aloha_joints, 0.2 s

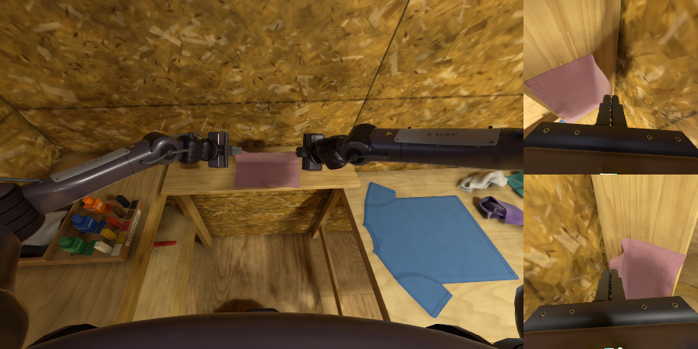R joints 99 42 -124 100 -21 -25 -138, 641 -133 1117, 69 24 -68, -70 2 -71, 2. L joints 65 46 -82 88 -25 -7 -168, 656 86 1108, 58 -55 -60, 71 -2 70, 2. Torso joints 930. Base. Head 0 52. Camera 133 0 1634, 62 0 -79, 0 -100 0
[1.133, 0.795, -1.434, 1.537, -0.438, -0.122, -2.931, 0.02, 1.719, 0.740, -2.161, 1.738, -0.363, -0.434, -2.402, 0.02, 0.930, 0.000, 0.000, 0.000, 0.000, 0.900]

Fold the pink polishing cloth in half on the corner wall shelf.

[1.118, 0.816, -1.439, 1.569, -0.423, -0.134, -2.934, 0.00, 1.713, 0.749, -2.165, 1.771, -0.361, -0.469, -2.394, 0.00, 0.930, 0.000, 0.000, 0.000, -0.001, 0.900]
